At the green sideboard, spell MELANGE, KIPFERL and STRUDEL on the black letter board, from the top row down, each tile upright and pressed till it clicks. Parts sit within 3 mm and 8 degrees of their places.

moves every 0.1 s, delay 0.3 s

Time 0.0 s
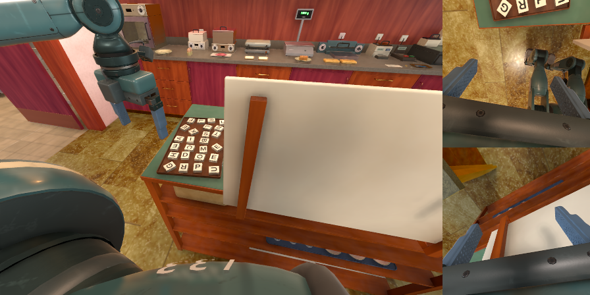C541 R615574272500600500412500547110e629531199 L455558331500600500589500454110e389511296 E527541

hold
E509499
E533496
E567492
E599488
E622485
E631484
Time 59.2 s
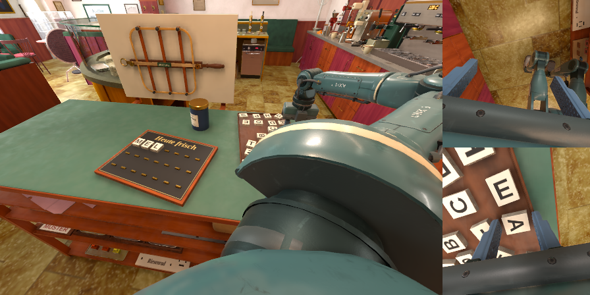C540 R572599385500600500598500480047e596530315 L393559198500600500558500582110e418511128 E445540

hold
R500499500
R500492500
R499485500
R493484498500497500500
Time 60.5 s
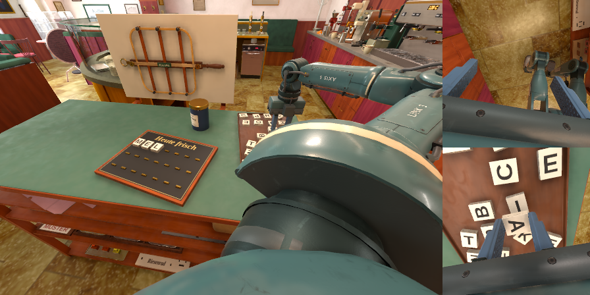C540 R553591381500600500600500501036e594531318 L393559198500600500558500582110e418512128 E445540

R442500489500480500500
R441500489500481500500
R441500490500481501500
R441500489500480501500
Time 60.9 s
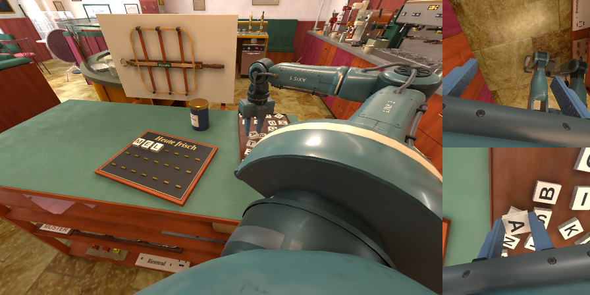C540 R527591377500600500595500531036e586534330 L393559198500600500558500582110e418512128 E445540

R441500489500480500500
R441500490500480500500
R441500490500481500500e449512521
R441500490500481501500
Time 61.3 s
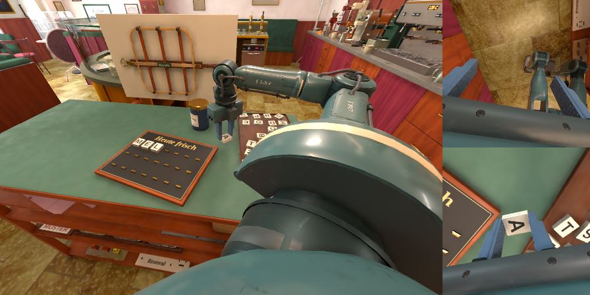C540 R501591372500600500582500558036e570540344 L393559198500600500558500582110e418512128 E445540

R441500490500480501500
R445502490500481500500
R451503491501484500500
R464503493501488501500
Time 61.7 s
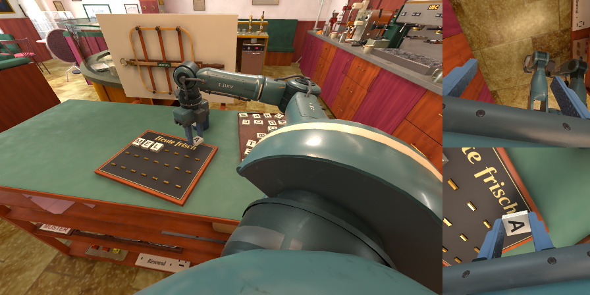C540 R475590368500600500561500579036e548546353 L393559198500600500558500582110e418511128 E445540

R477504495500492501500
R489503498
hold
hold
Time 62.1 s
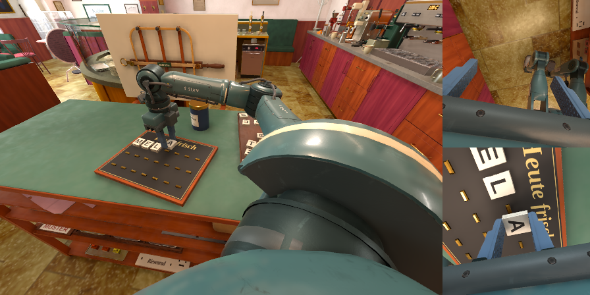C540 R454592364501600500540500592036e528549355 L393559198500600500558500582110e419511128 E445540

hold
R500505500
R500510500
R500510500
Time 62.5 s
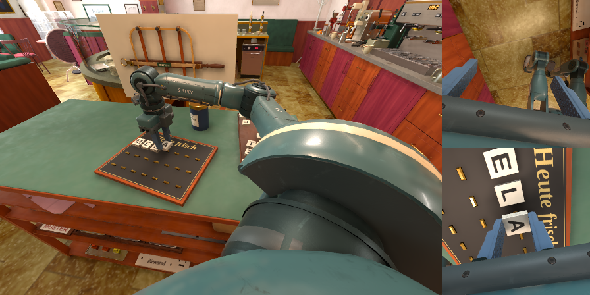C540 R451592364500600500537500593036e525549355 L393559198500600500558500582110e418511128 E445540

R500509500
R500510500
R500513500
R500516500
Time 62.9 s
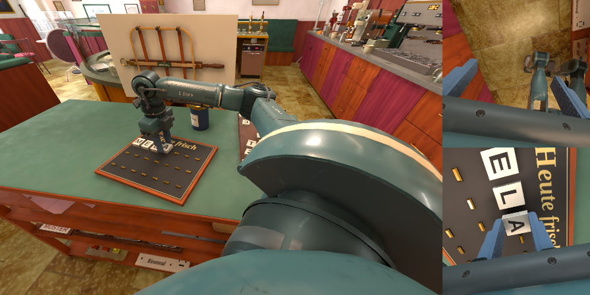C540 R451596364500600500537500593036e525551355 L393559198500600500558500582110e418511128 E445540

R500521500
hold
R501521501
hold
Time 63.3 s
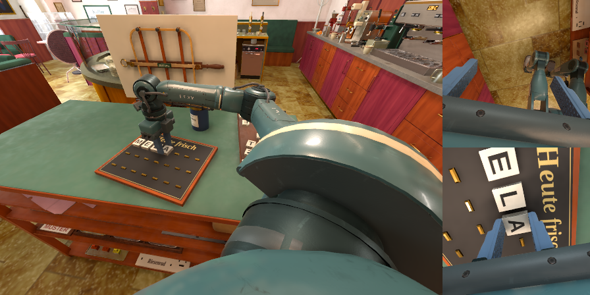C539 R450597364499600500537500593036e525552356 L393559198500600500558500582110e418512129 E445540

hold
R500511501
R500503501500500500510
R500501501
hold
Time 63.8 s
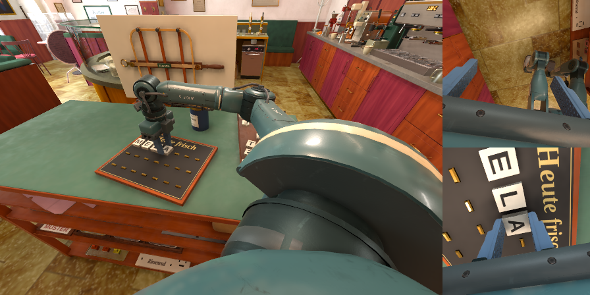C539 R450598364500600500537500593036e525552356 L393559198500600500558500582110e418512129 E445540

hold
R500498500
R500491500
R501485500500499500500
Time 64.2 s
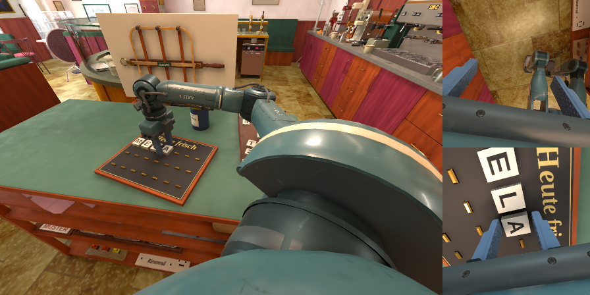C540 R451598364500600500537500593046e525551355 L393559198500600500558500582110e418511128 E445540

R507486499500496500500
R515491499500491499500
R527495499500484500500
R538496499499478500500
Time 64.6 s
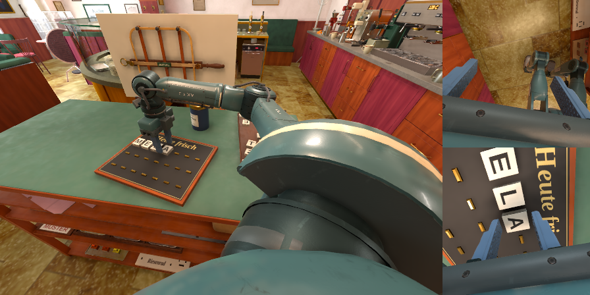C540 R451594364500600500537500593046e525550355 L393559198500600500558500582110e418511128 E445540

R548497499499472500500
R553498498500469500500
R556500497500468500500
R556500498500467500500
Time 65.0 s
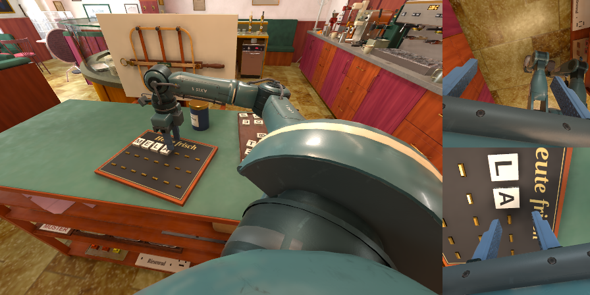C540 R462591363500600500515500599046e536549355 L393559198500600500558500582110e418511128 E445540

R556500498499467500500
R555500498499468499500
R555500498500468499500
R555501498500467500500
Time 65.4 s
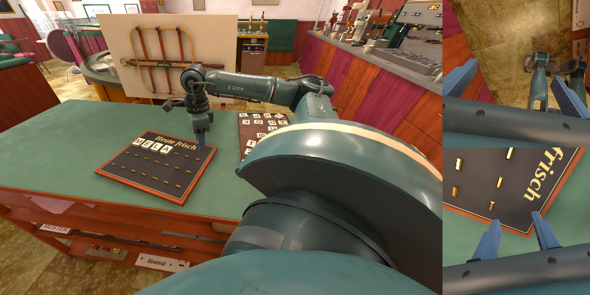C540 R486591362500600501468499595046e560544349 L393559198500600500558500582110e418511128 E445540

R552503498499469500500e540485463
R546505499499473500500
R534507499500479500500
R522508499500487500500
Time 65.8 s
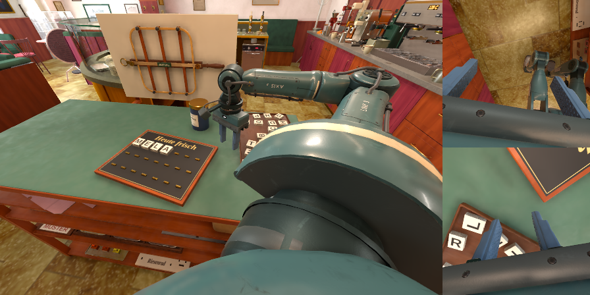C540 R510591361500600500427500568046e581535335 L393559198500600500558500582110e418511128 E445540

R511506500500494499500
R503502501500498499500
R500500500
hold
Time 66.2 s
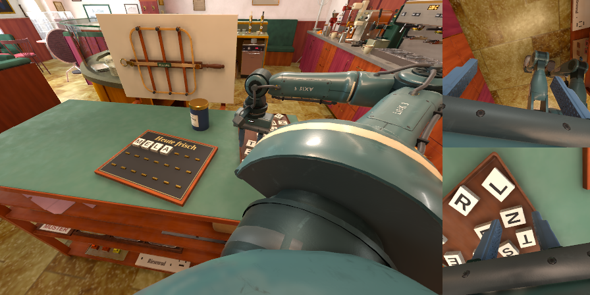C540 R526594360499600500409499542046e591532323 L393559198500600500558500582110e418512128 E445540

R500501500
R500507502
R500513502
R500512502
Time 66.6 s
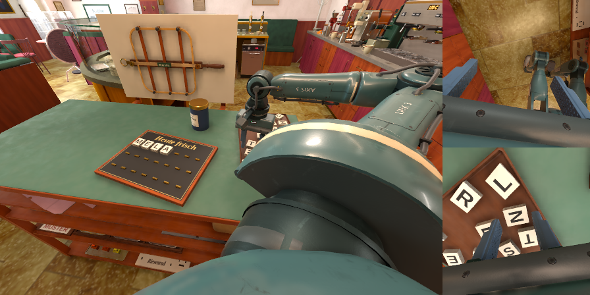C540 R527594360500600500408500540046e591531323 L393559198500600500558500582110e418512128 E445540

R500508501
R500505500
R500503500500500500481
hold
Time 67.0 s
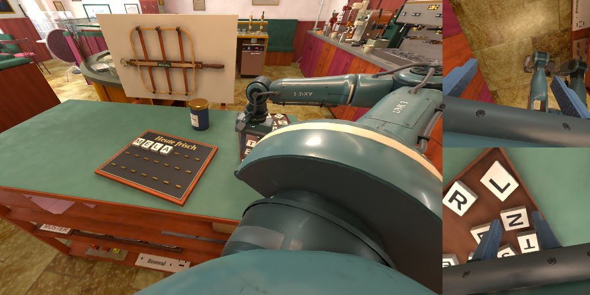C540 R527599361500600500409500540046e591531323 L393559198500600500558500582110e418512128 E445540

hold
hold
R500499500
R500492500
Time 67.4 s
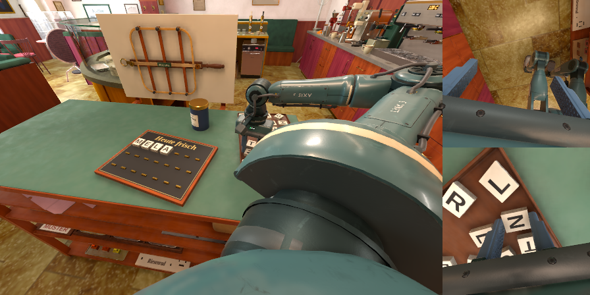C540 R527600361500600500408500540037e591531324 L393559198500600500558500582110e418512128 E445540

R499484500
R494484499500504500500
R488488499500509500500
R477491499500516500500
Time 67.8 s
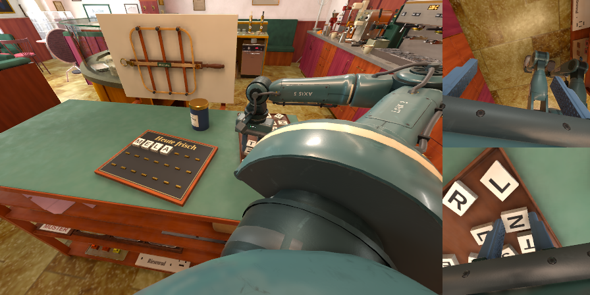C540 R527597361500600500409500540036e591531323 L393559198500600500558500582110e418512128 E445540

R467492499500522500500
R459495499500527500500
R454497499500531500500
R452498499500532500500
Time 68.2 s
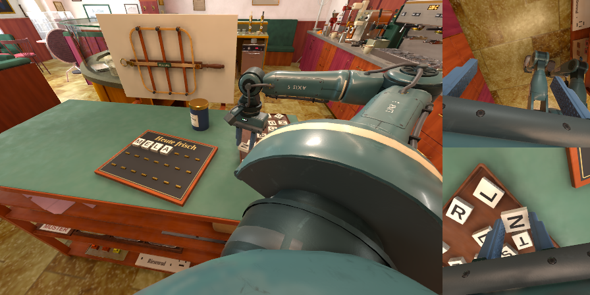C540 R519592361500600500417500556036e588532327 L393559198500600500558500582110e418512128 E445540

R452499499500533500500
R453500498500533500500
R453500498501533500500
R452500499501533500500e455511519
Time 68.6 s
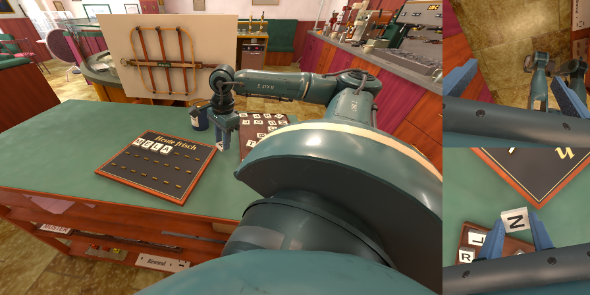C540 R499591360500600500451501587036e574539341 L393559198500600500558500582110e418512128 E445540

R452501499500532500500
R456501499500530500500
R461503498501527500500
R471503499501521501500
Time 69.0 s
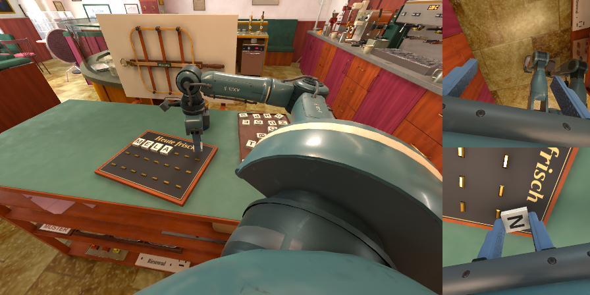C540 R481591360500600500492500600036e555546351 L393559198500600500558500582110e418512128 E445540

R481504499500513501500
R491503500500506500500
R497501500500502500500
R500500500
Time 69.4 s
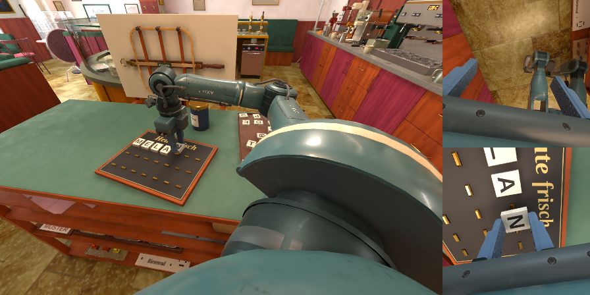C540 R463592360500600500534500594036e538549355 L393559198500600500558500582110e418512128 E445540

hold
hold
hold
R500505500
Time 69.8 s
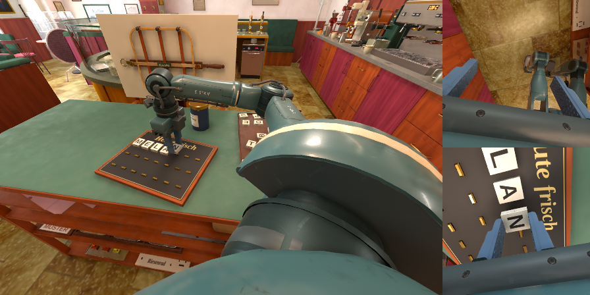C540 R462593360500600500537500593036e536549355 L393559198500600500558500582110e418512128 E445540

R500510500
R500510500
R500508499
R500511499
R500514500
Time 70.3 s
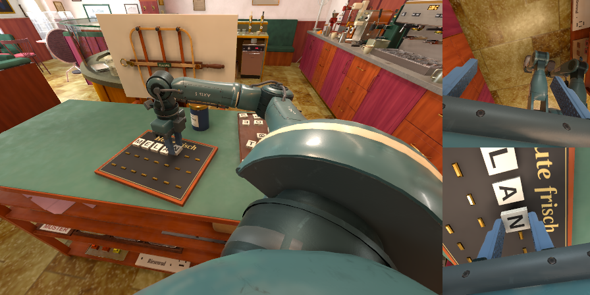C540 R462595360500600500537500593036e536550355 L393559198500600500558500582110e418512128 E445540

R501516501
R501521500
R501522500
hold
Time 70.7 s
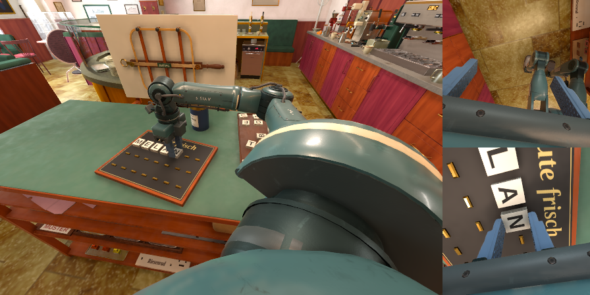C539 R461598360499600500537500593036e536551355 L393559198500600500558500582110e418512128 E445540

hold
R500511501
R500503501499500499510
R500501501
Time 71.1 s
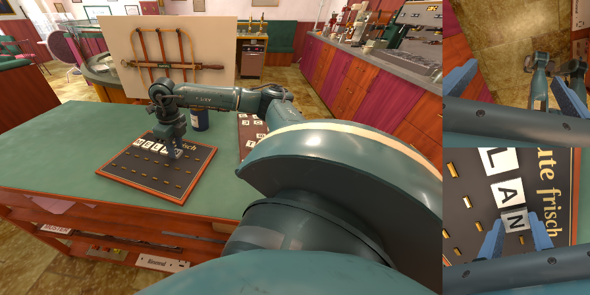C539 R461598360499600501537500593036e536551356 L393559198500600500558500582110e418512129 E445540

R500500500500499499500
hold
R500498500500500500500
R500492501
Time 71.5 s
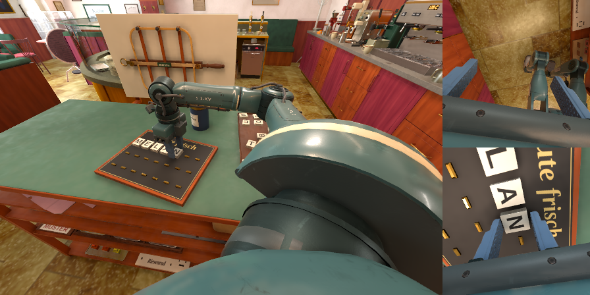C540 R462598359500600500537500593046e537551355 L393559198500600500558500582110e418512128 E445540

R501485501
R506486504500501500500
R514491509500502500500
R526495516500503500500
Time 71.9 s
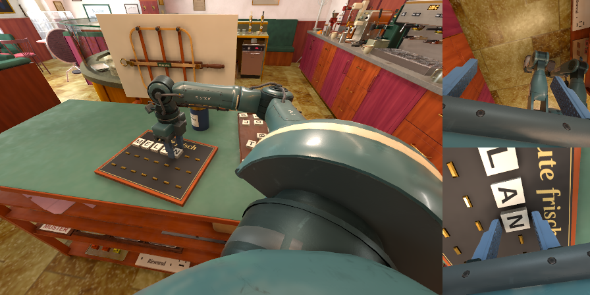C540 R462596359500600500536500593046e536551355 L393559198500600500558500582110e418512128 E445540

R537496523500504500500
R546497529500505500500
R551499532500506500500
R553499533500507500500
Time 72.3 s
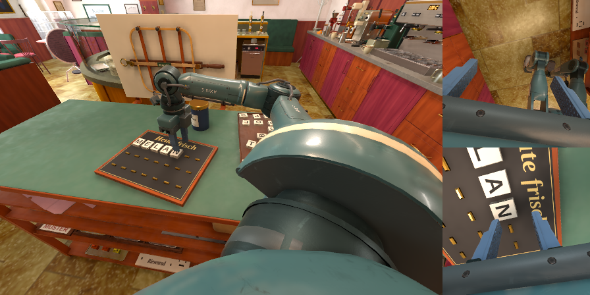C540 R466592362500600500538500592046e542549354 L393559198500600500558500582110e418512128 E445540

R554500534500507500500
R553500534500506500500
R553500534500506499500
R553500534500507499500
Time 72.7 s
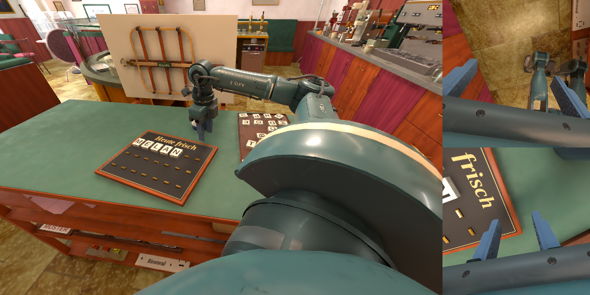C540 R490591377500600500547500588046e560544349 L393559198500600500558500582110e418512128 E445540

R553500534500507500500
R554500534501506500500
R553500533501506500500
R553500533500507500500
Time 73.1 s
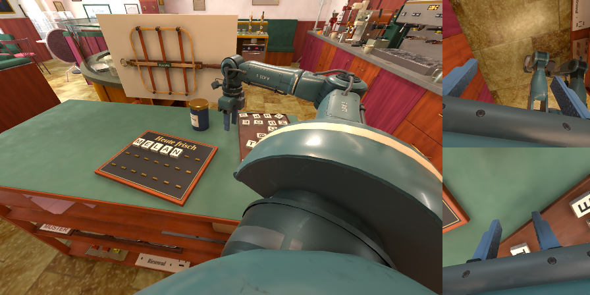C540 R513591391500600499556500583046e571540343 L393559198500600500558500582110e418512128 E445540

R553500534500507499500
R553501535501506499500
R551501534501506500500
R543502528501505499500
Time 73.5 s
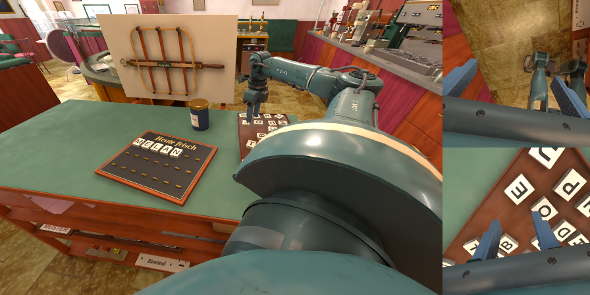C540 R537591406499600499564501577046e575538341 L393559198500600500558500582110e418512128 E445540

R534503523501504499500
R528503520502504499500
R522506516504503499500
R516507512506502498500
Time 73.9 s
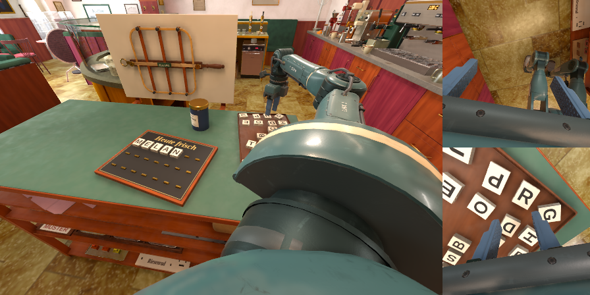C540 R557591418499600500570501572046e568541345 L393559198500600500558500582110e418512128 E445540

R509505508
R503502503502500499500
hold
hold
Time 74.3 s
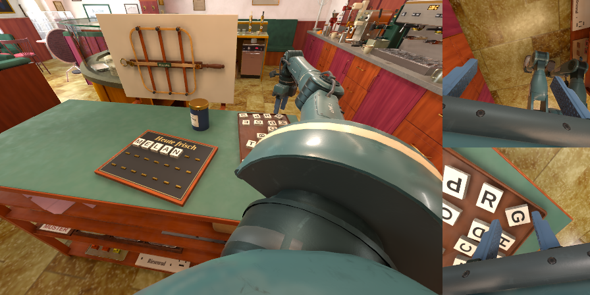C540 R570594426501600505573496568046e561543348 L393559198500600500558500582110e418512128 E445540

R499505497498501500500
R499510495497501501500
R500510496
R500508499
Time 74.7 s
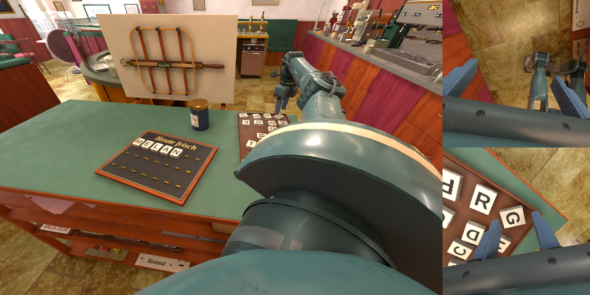C540 R571594426502600506573495568046e562543348 L393559198500600500558500582110e418512128 E445540

R500506500
R499506500
R500505500
R500503500500500500481
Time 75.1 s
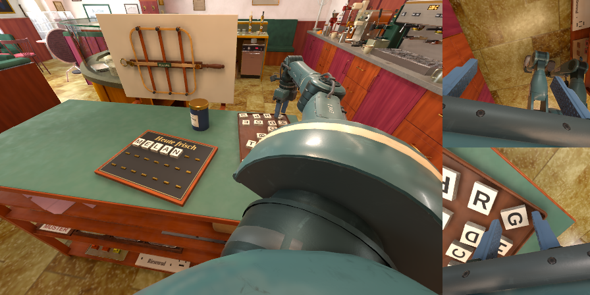C540 R571598425501600504574497567046e562544348 L393559198500600500558500582110e418512128 E445540

hold
hold
R500500500
R500499500
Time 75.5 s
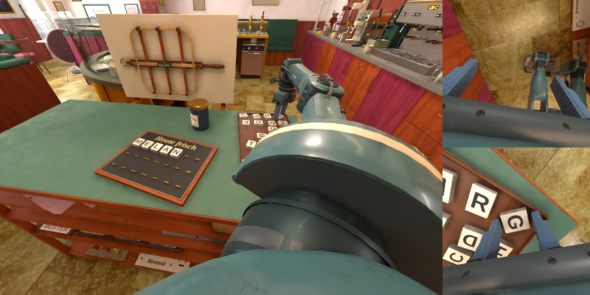C540 R571600425501600504574497567046e562545348 L393559198500600500558500582110e418512128 E445540

R500492500
R499485499
R494484495499500500500
R487486490497498500500
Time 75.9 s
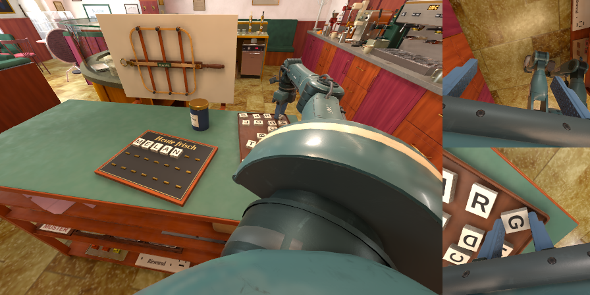C540 R571600425501600504574497567036e562545348 L393559198500600500558500582110e418512128 E445540

R478490484498497500500
R469493478499496500500
R461496471499495501500
R452498465499494501500
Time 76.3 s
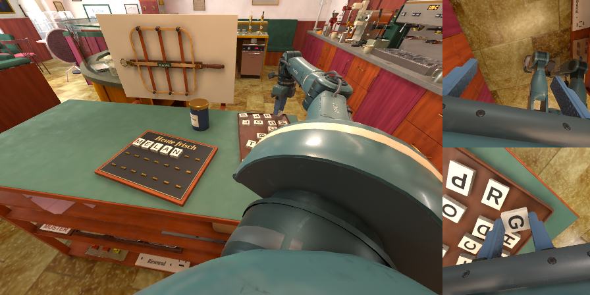C540 R568594423501600502573498568036e565543347 L393559198500600500558500582110e418512128 E445540

R447499461499493501500
R445500459499493500500
R444500460499493500500
R444501461499492501500
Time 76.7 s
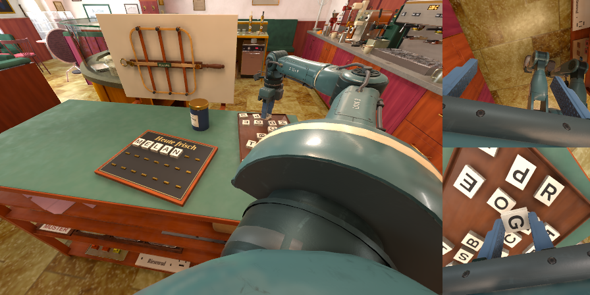C540 R548591409501600501567498574036e576537340 L393559198500600500558500582110e418512128 E445540

R444501461500492501500
R444501461500493501500
R445501461499493500500
R445501461499493500500
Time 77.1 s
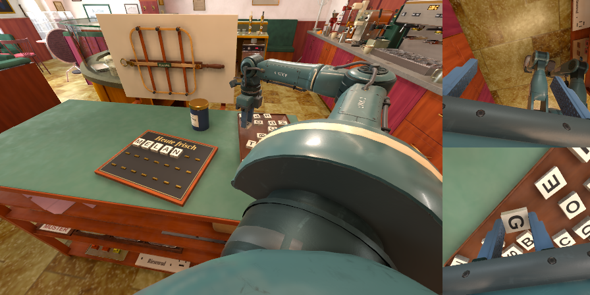C540 R524592392501600501558499582036e577535338 L393559198500600500558500582110e418512128 E445540

R445500461500493500500
R445500461500492500500e464520519
R447501463500492500500e461517517
R451502466500493500500
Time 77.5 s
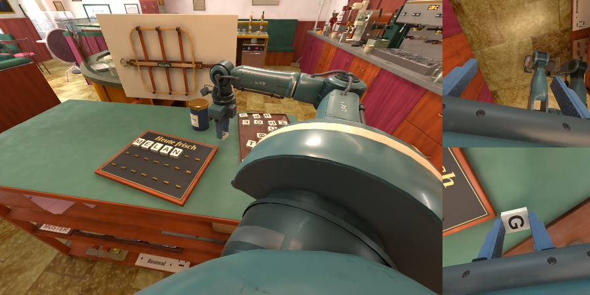C540 R500592375501600501549499587036e570541344 L393559198500600500558500582110e418512128 E445540

R460504472499495500500
R472505480499497501500
R485504489500498501500
hold
